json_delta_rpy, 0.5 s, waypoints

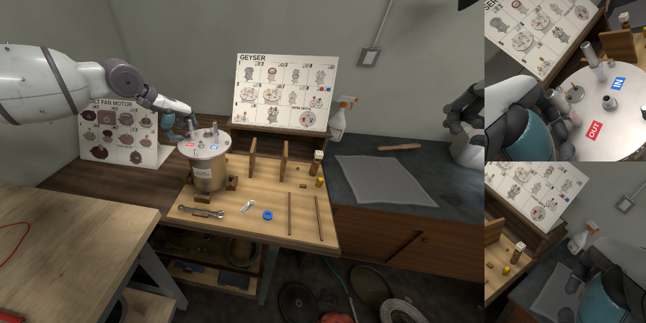R 637 -386 371, 0 1 -100, 98 19 0, 11, tips 24 36 133, 26 80 136, 9 54 93. L 739 328 226, 0 1 -100, -83 56 0, 2, tips 28 -39 134, 27 -68 137, 9 -56 79. Base. Head 11 40. Camera 225 16 582, 76 14 -64, 19 -98 0

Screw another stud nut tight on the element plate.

{"right": {"position": {"x": 0.3, "y": 0.0, "z": -0.2}, "thumb": {"thumb_x": -0.1, "thumb_y": -0.1, "thumb_z": 0.0}, "middle": {"middle_x": 0.0, "middle_y": 0.0, "middle_z": -0.5}}, "left": {"position": {"x": 0.3, "y": 0.1, "z": -0.9}, "rotation": {"roll": 0.0, "pitch": 0.0, "yaw": -0.1}, "grip": 0.13, "thumb": {"thumb_x": -2.5, "thumb_y": 7.8, "thumb_z": -0.7}, "index": {"index_x": -0.9, "index_y": -12.9, "index_z": -1.1}, "middle": {"middle_x": 0.0, "middle_y": 0.8, "middle_z": 6.9}}}
